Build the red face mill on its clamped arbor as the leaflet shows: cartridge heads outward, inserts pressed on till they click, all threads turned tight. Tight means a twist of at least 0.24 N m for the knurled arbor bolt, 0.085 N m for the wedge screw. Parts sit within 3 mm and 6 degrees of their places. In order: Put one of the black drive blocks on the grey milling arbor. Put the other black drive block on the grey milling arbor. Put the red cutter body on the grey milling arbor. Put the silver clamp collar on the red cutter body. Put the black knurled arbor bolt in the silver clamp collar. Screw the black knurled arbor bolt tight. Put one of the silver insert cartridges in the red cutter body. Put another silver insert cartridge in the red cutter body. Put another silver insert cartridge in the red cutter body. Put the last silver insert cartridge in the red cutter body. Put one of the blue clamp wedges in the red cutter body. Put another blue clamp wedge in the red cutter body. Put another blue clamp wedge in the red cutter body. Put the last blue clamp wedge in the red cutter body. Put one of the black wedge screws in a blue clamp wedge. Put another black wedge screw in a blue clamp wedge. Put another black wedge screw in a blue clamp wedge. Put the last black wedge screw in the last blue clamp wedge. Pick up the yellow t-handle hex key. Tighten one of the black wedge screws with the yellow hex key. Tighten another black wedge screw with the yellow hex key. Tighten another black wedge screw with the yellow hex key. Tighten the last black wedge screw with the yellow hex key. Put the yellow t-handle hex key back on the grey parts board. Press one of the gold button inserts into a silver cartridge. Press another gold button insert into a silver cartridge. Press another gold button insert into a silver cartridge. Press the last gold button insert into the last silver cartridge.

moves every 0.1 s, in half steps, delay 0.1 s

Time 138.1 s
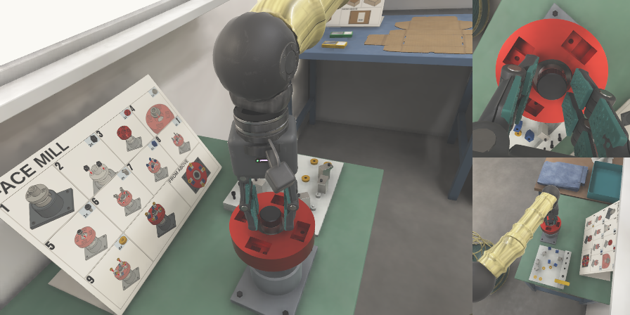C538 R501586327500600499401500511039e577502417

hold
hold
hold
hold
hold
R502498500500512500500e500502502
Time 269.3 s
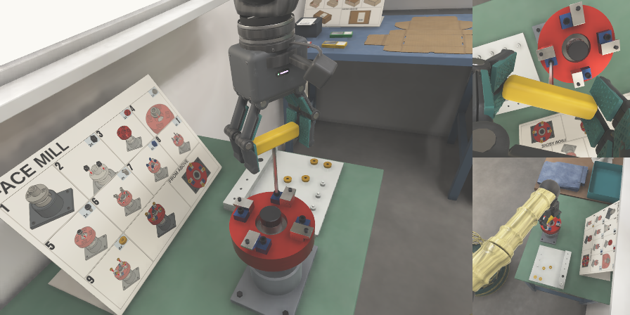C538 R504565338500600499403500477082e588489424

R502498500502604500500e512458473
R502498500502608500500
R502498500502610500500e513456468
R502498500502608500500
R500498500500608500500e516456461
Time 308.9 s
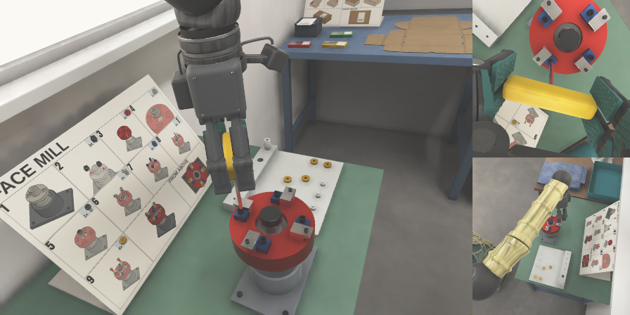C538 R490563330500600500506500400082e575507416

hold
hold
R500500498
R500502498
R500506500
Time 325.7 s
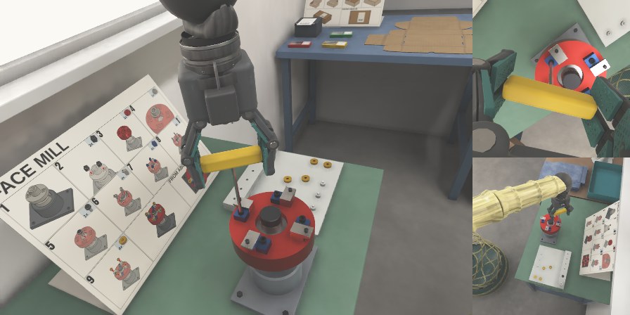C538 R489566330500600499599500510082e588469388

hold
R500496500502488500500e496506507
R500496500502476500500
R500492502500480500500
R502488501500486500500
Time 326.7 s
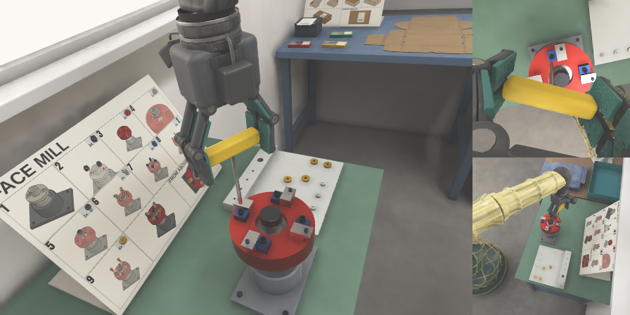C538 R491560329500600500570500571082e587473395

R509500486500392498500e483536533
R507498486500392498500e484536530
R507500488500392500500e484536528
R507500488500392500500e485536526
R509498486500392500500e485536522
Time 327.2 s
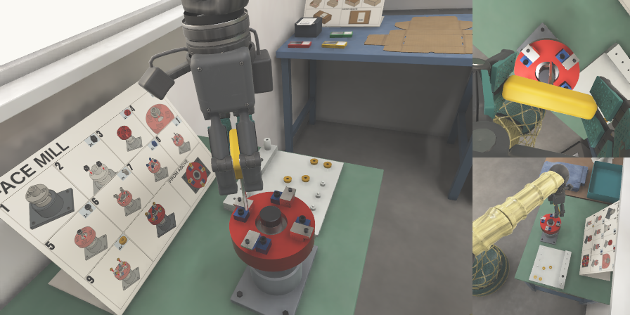C538 R493560325500600500474500597082e583483404

R509500486500390498500e484536520
R509500486500392498500e485534516
R507500486500392500500e485536516
R507500486500392500500e487536513
R507498488500392500500e486532511
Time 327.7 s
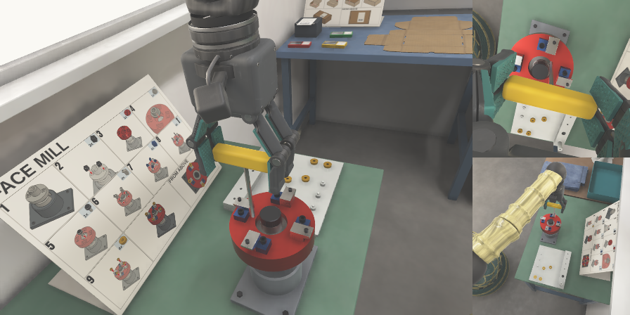C538 R495559321500600500404500526082e578492408

R509500488500392500500e486532509
R509500488500392500500e487530507
R507500486500390500500e487532505
R507498486502392500500e486532503
R509498486500392500500e486530501
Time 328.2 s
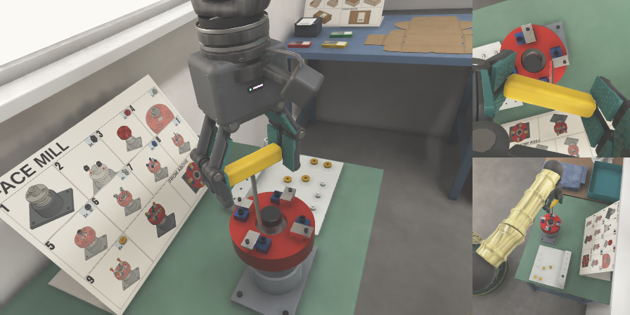C538 R497559318500600500428500431082e575501410

R509500486500394500500e488528503
R507502488500400500500e490524500
R506512490500424500500e490524500
R504518493500452500500e492522502
R501514498500476500500
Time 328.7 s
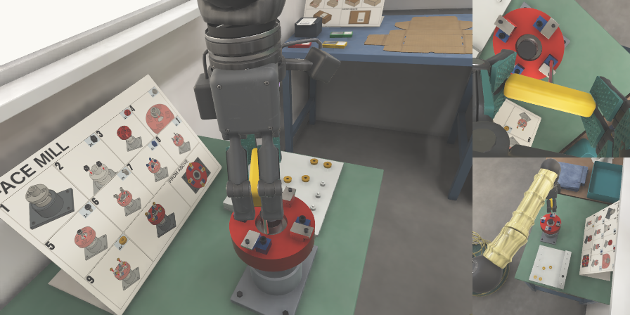C538 R499562315500600500501500400083e572508411

hold
hold
hold
hold
R498500499500514500500
R496504499500540500500
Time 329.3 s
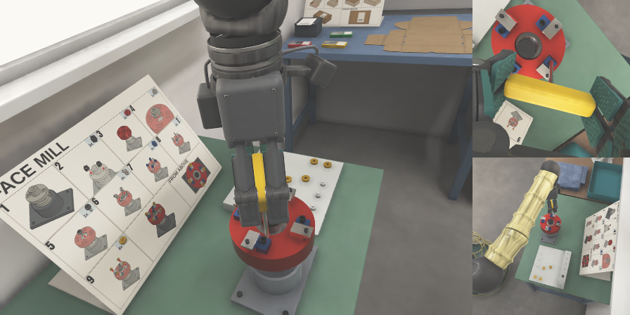C538 R498562315500600500493500400083e572508411

R494506499500556500500e501490494
R494504499500540500500
R496504501500516500500
R500506500
R500508500
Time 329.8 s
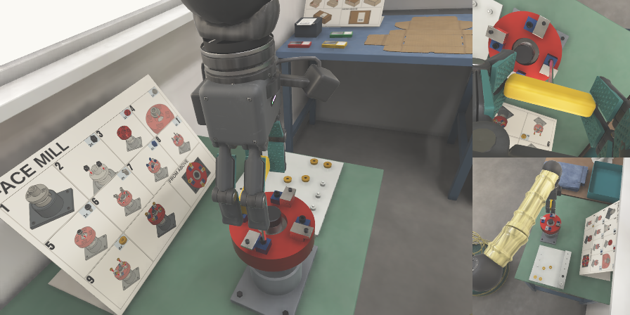C538 R497563315500600500470500405083e572507410

R500500500
hold
hold
hold
hold
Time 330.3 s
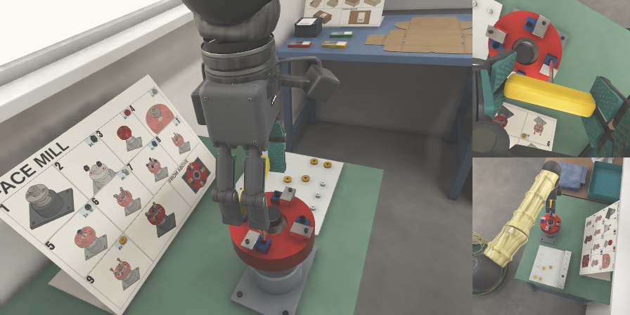C538 R497563315500600500470500405083e573506410

hold
R500494500
R500488500
R504488499
R508494498
R506498499
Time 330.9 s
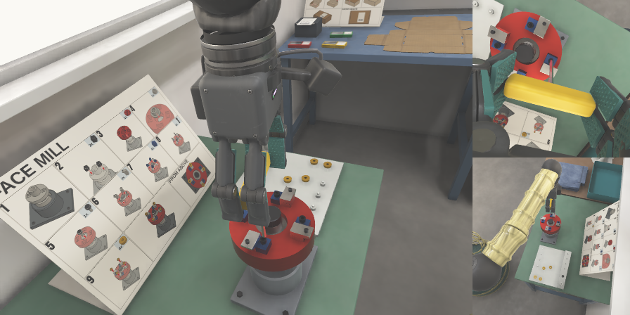C538 R498561315500600500470500405083e573505410

hold
hold
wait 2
R500500498500502500500
R496504499
R492506502500502500500
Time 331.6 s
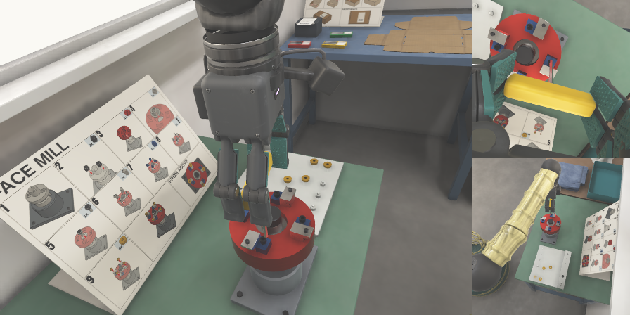C538 R498561315500600500469500405083e573505409

R494506501
R498504500
R500504500
hold
R500504500
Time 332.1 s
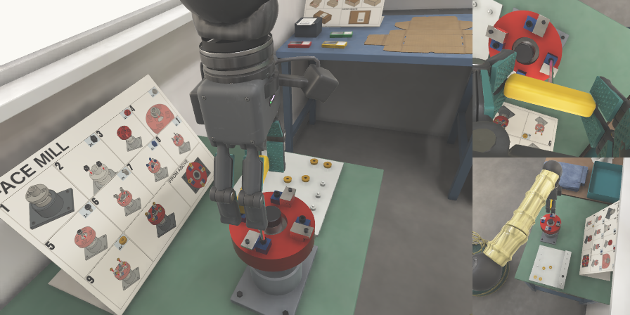C538 R497563315500600500469500405083e573506409

R502504500500504500500
R501502498500536500500e501494498
R501500498500576500500e505484495
R501500498500598500500
R501500498500604500500e510470491
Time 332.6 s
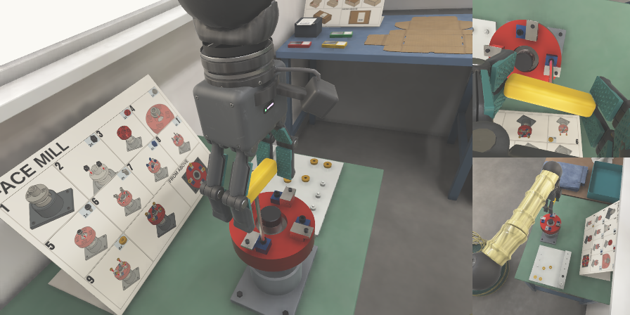C538 R497564315500600500428500431083e574502408

R501498498500604500500e508474492
R501498498500604500500
R501498498498604500500e511466487
R501498498500604500500e511470487
R500498498500602500500
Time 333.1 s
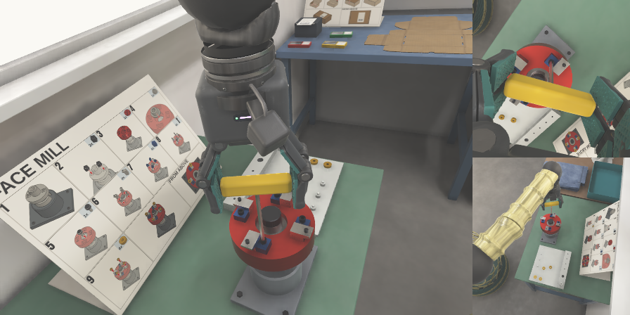C538 R497564315500600500403500523083e577493405

R500498498500604500500e512466483
R500498498500608500500
R500498498498608500500e515462478
R500498498498610500500e517462476
R500498498500608502500e516462474
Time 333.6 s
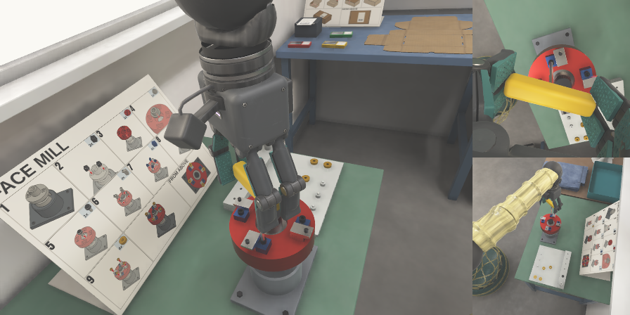C538 R497564315500600500469500595083e581483399

R498498500500608500500
R498498500498610500500e519458467
R500498500499610502500e523458466
R500496500500612502500
R500496500500614502500e524456453
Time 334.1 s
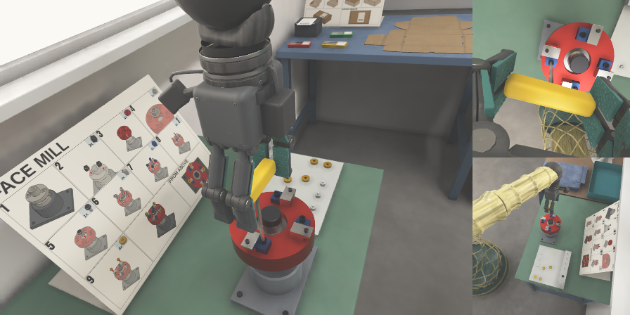C538 R497564315501600500575500566083e586472388

R500496500500614502500
R502496501500614502500e527458447
R502496501500614502500
R502496500500612502500e527462438
R502496500502580501500
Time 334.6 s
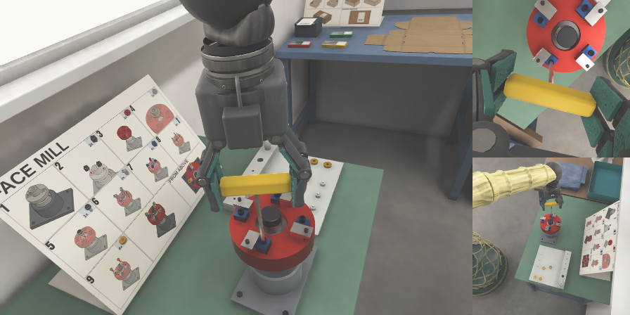C538 R497564316500600499597499475083e593461374

R502496500502532501500
hold
R500498502500500500500
hold
R500492500502494500500
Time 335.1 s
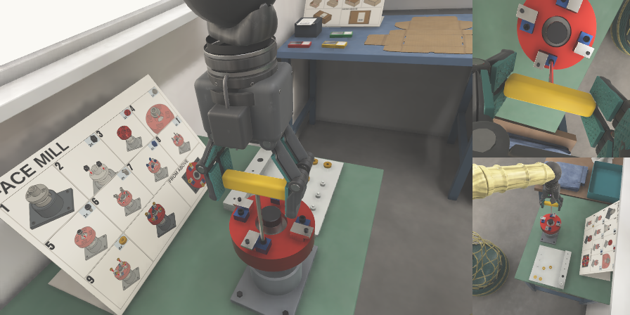C538 R497564316500600499592500461083e594460371

R500484500502486500500
R498486500500454500500e491512531
R498496500500414500500e478528554
R498502500500392500500
R498502500500386498500e472540558
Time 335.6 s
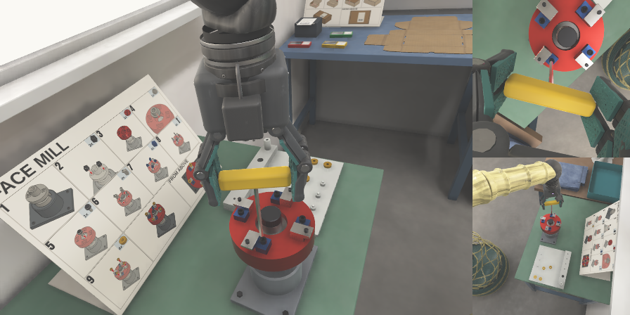C538 R497562316499600500598501518083e591464380

R499500496502388500500e472546556
R499500496500386500500
R500502498500386500500e475544545
R500500498500388500500
R501500498502386500500e478544536
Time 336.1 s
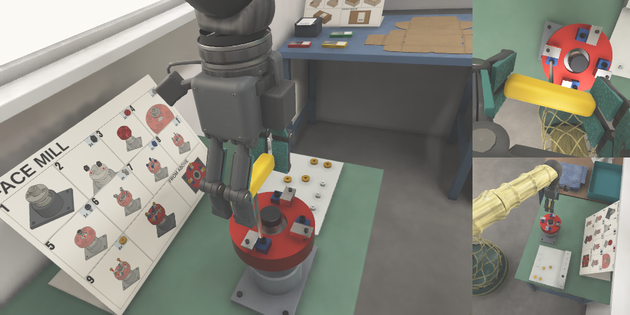C538 R497562315500600500529501596083e584476394

R501500496502390500500
R499502496500392498500e480544529
R501500496500392498500
R502502500500392500500e483540524
R502500500500392500500e483542524
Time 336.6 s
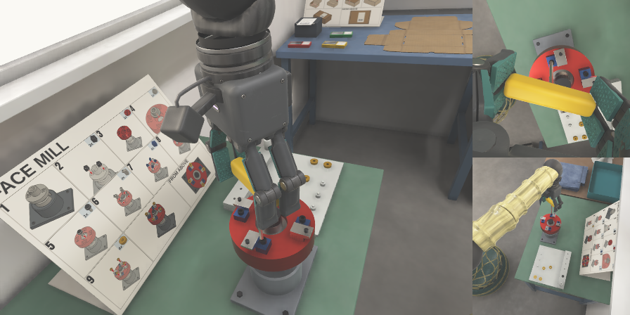C538 R497562315500600500425500566083e579487401

R503500497500394500500
R503500497500394500500e486536518
R504500499500396500500
R502500501500396500500e487536515
R502500500502396500500
